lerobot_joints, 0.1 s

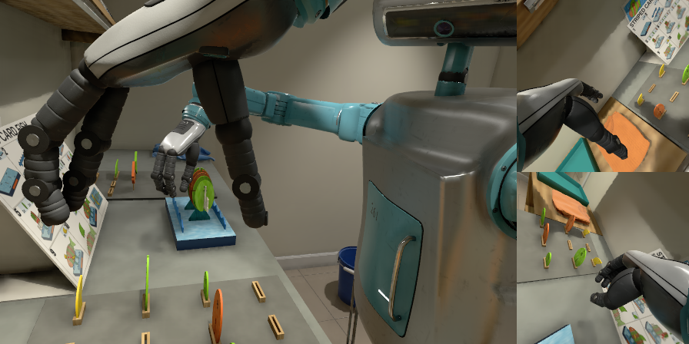R joints 100 52 -80 110 90 -59 2, 523 -142 173, 3 3 -100, 56 83 4, 22, tips 15 28 125, 24 65 126, 6 66 125. L joints -14 113 58 124 95 -79 54, 450 288 317, 0 0 -100, -100 0 0, 96, tips 15 12 123, 21 -106 124, 4 -106 125. Torso joints 224. Base. Camera 404 482 399, -6 -96 -28, -99 4 9
{"right_j1.pos": 99.9, "right_j2.pos": 51.9, "right_j3.pos": -79.7, "right_j4.pos": 109.8, "right_j5.pos": 90.1, "right_j6.pos": -59.3, "right_j7.pos": 2.2, "right_grip.pos": 23, "right_thumb_x.pos": 14.8, "right_thumb_y.pos": 28.4, "right_thumb_z.pos": 124.7, "right_index_x.pos": 24.1, "right_index_y.pos": 65.5, "right_index_z.pos": 125.7, "right_middle_x.pos": 6.1, "right_middle_y.pos": 65.5, "right_middle_z.pos": 125.1, "left_j1.pos": -14.1, "left_j2.pos": 113.4, "left_j3.pos": 58.1, "left_j4.pos": 124.0, "left_j5.pos": 95.2, "left_j6.pos": -78.8, "left_j7.pos": 54.0, "left_grip.pos": 100, "left_thumb_x.pos": 15.1, "left_thumb_y.pos": 12.0, "left_thumb_z.pos": 123.1, "left_index_x.pos": 21.2, "left_index_y.pos": -105.7, "left_index_z.pos": 124.2, "left_middle_x.pos": 4.1, "left_middle_y.pos": -106.2, "left_middle_z.pos": 125.3, "t1.pos": 223.9, "forward.pos": 0.0, "left.pos": 0.0, "turn_left.pos": 0.0}

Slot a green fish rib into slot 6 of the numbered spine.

{"right_j1.pos": 101.8, "right_j2.pos": 46.4, "right_j3.pos": -83.4, "right_j4.pos": 112.8, "right_j5.pos": 77.1, "right_j6.pos": -59.1, "right_j7.pos": 24.1, "right_grip.pos": 23, "right_thumb_x.pos": 14.9, "right_thumb_y.pos": 28.3, "right_thumb_z.pos": 124.7, "right_index_x.pos": 24.1, "right_index_y.pos": 65.5, "right_index_z.pos": 125.7, "right_middle_x.pos": 6.1, "right_middle_y.pos": 65.5, "right_middle_z.pos": 125.9, "left_j1.pos": -14.3, "left_j2.pos": 113.3, "left_j3.pos": 57.9, "left_j4.pos": 124.0, "left_j5.pos": 95.0, "left_j6.pos": -78.5, "left_j7.pos": 54.1, "left_grip.pos": 100, "left_thumb_x.pos": 15.1, "left_thumb_y.pos": 12.0, "left_thumb_z.pos": 123.1, "left_index_x.pos": 21.2, "left_index_y.pos": -105.7, "left_index_z.pos": 124.2, "left_middle_x.pos": 4.1, "left_middle_y.pos": -106.2, "left_middle_z.pos": 125.3, "t1.pos": 225.3, "forward.pos": -0.1, "left.pos": -0.1, "turn_left.pos": 0.0}
